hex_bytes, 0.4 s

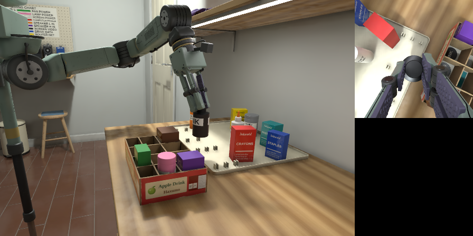R 65 119 599, 29 91 -30, -71 0 -70, 25. Base. Camera 1082, 0 26 97, 100 -2 0

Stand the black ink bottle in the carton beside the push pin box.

988B9D81A6927F4B41DF5800800800
